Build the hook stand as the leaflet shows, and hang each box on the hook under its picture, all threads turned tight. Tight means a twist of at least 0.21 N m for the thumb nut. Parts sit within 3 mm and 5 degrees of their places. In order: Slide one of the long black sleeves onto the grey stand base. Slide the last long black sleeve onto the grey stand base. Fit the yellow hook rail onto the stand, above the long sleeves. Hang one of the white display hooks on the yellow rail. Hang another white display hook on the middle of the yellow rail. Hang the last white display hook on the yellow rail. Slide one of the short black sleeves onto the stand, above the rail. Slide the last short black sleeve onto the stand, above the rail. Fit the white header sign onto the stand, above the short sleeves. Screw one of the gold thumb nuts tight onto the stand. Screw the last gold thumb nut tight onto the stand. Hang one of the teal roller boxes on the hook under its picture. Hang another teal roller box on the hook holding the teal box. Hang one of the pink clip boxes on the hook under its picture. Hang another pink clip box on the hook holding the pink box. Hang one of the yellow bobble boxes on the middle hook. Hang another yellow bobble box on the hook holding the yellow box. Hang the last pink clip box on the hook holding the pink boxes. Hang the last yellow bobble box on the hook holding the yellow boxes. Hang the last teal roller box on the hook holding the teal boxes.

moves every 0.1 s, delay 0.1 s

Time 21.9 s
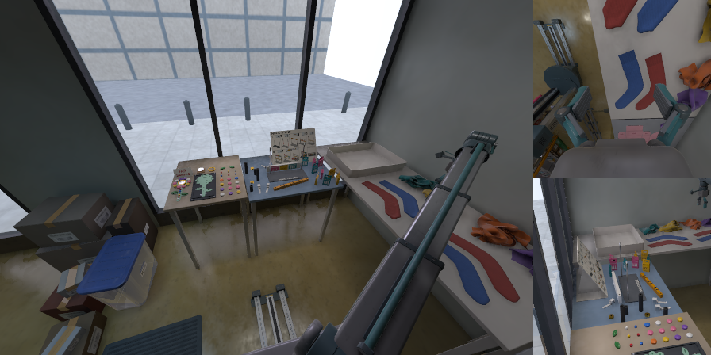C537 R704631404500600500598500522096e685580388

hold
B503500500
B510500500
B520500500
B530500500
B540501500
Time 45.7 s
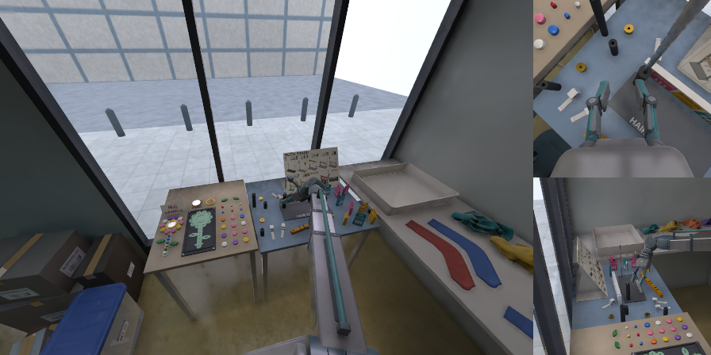C537 R528682442446575537556500583042e556637396

R422503531498492496500
R426505535498490497500
R438504530499489498500
R454503523499491499500
R471502514499494499500
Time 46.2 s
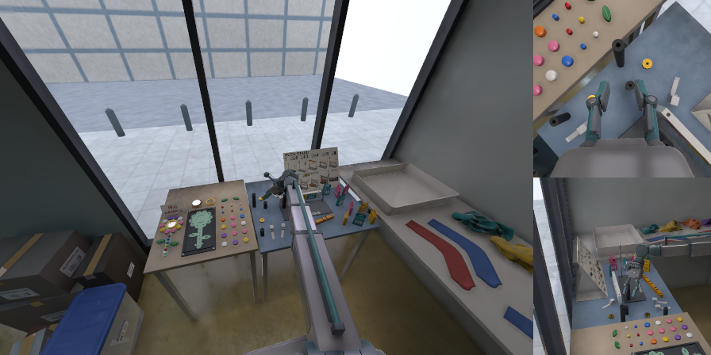C537 R498683452446579528545500589042e530636412

hold
hold
hold
hold
hold
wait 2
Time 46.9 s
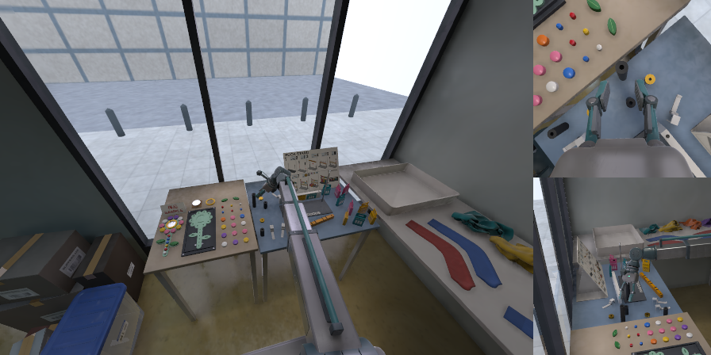C537 R490683456445580524541500591042e524636417

R493510503
R486521507
R480530509
R478532510
R480530509
R483525508
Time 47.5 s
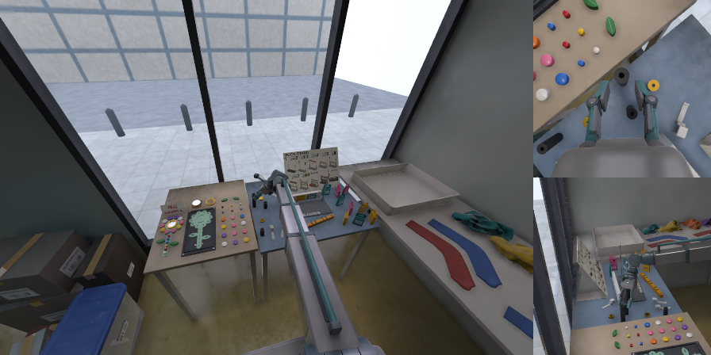C537 R485691458445580524541500591042e519643420

R488518505
hold
hold
R500501500501500500460
R500500500501500500460
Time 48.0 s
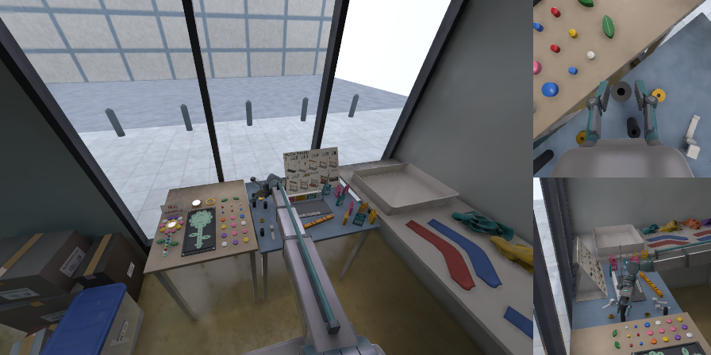C537 R480698460445580524541500591042e515649422

R500500500500500500460
hold
hold
hold
hold
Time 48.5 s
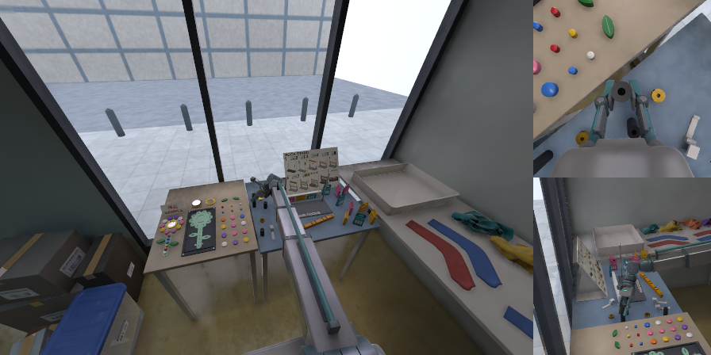C537 R480698460445580524541500591023e515649422

hold
R502485499
R507470496
R523453488501502501500
R541445480501504501500
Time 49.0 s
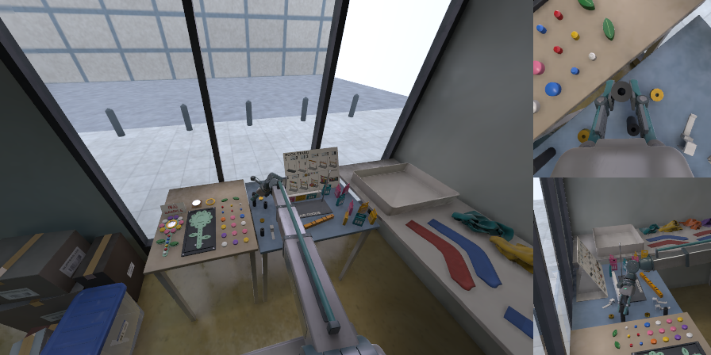C537 R481694460445580524541500591022e516646421

R557445473500504501500
R566448470500504500500
R571452469499503499500
R574455470499502498500
R577457474499501498500
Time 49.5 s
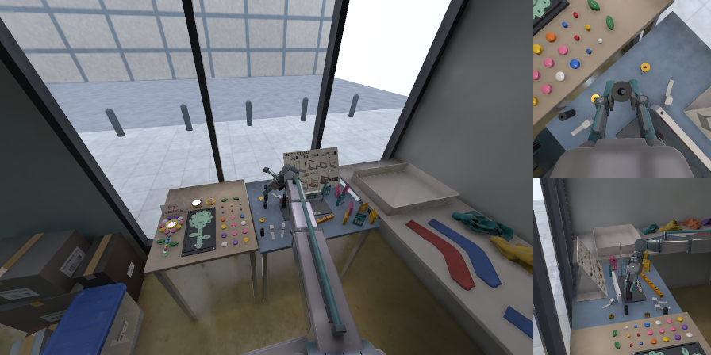C537 R503672450446580528546500589022e534627409

R579459479499501498500
R580460490499501498500
R582461501
R582463513
R582464522
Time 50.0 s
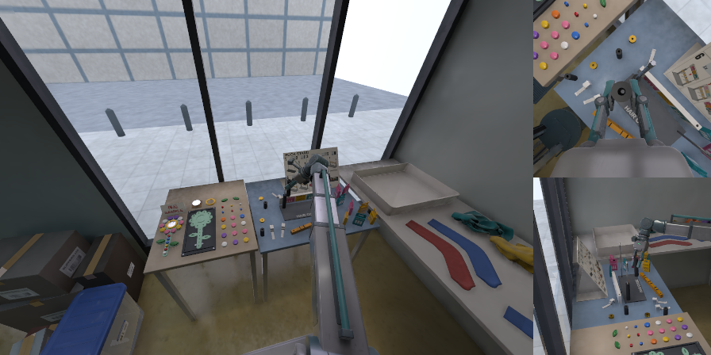C537 R535655443449581528547500588022e560612403

R581465529
R579465533500500501500
R578467537
R577467539501500501500
R573470540501500501500
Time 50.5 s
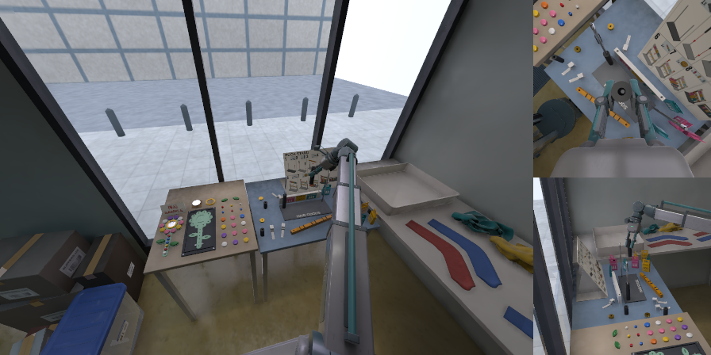C537 R568641454448581527547500588022e590599415

R566473538501500501500
R551479530501500501500
R535485521
R519492511
R509496505
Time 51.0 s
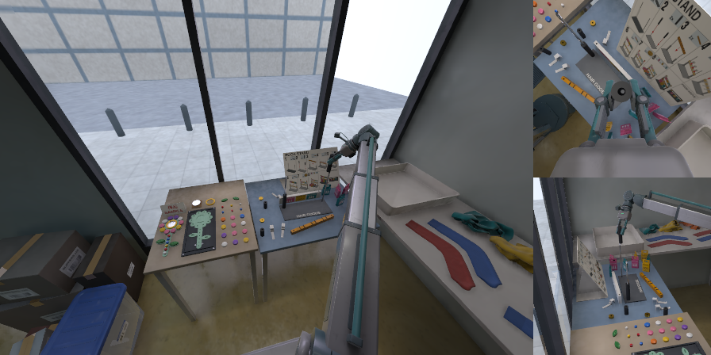C537 R593630468447580528547500588022e613590430

hold
hold
hold
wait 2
R499502501
R498505501
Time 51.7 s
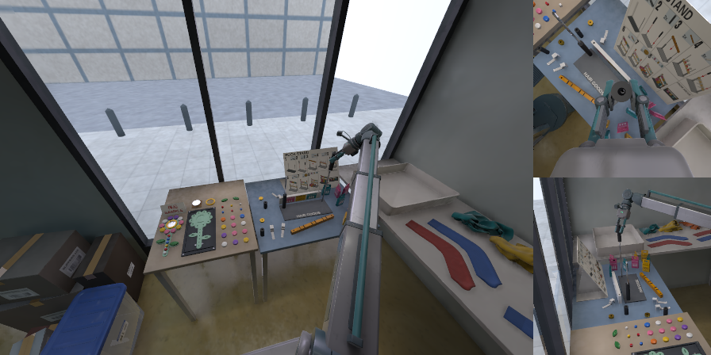C537 R595629470447580528547500588022e615589431

R498508501
R499510500
R500511500
R500512500
R500511500
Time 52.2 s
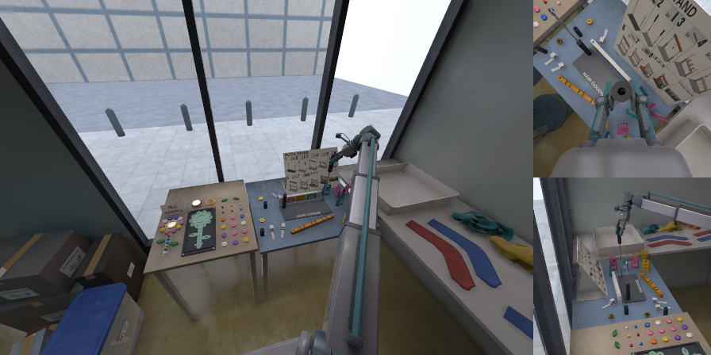C537 R595633470447580528547500588022e615592431

R500510500
R500507500
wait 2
R501502500
R501501500
R501500501
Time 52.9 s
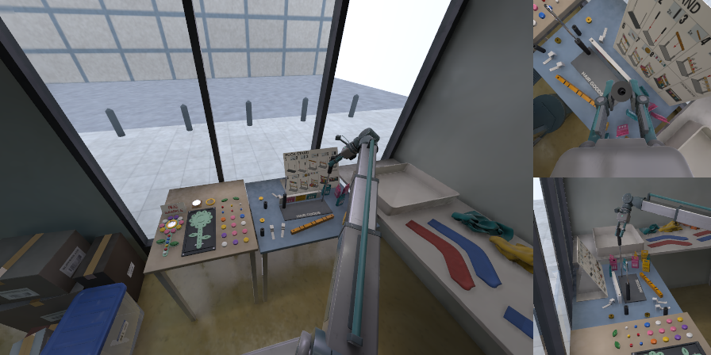C537 R595635470447580529547500588022e615595431

hold
R500501501
R499501500
hold
R499501499
R500501499
R501501499
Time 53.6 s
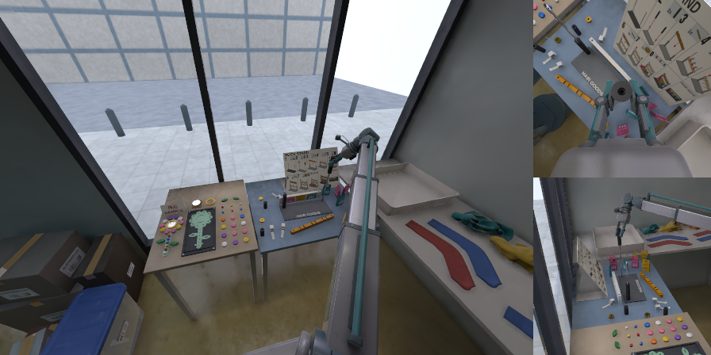C537 R595635470447580528547500588022e615594431

hold
R502500501
R500500502
hold
R498500501
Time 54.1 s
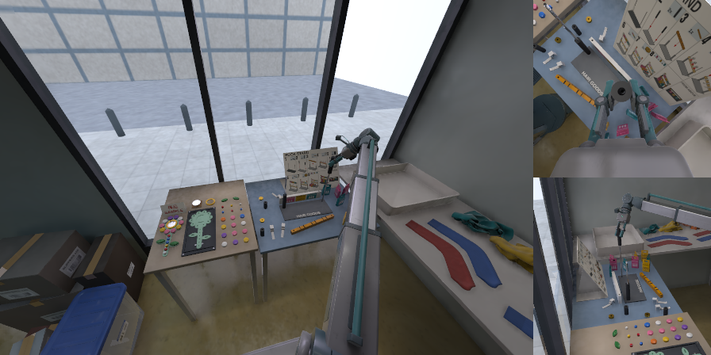C537 R595636470447580528547500588022e615595431

hold
R499501500
hold
hold
R501501500
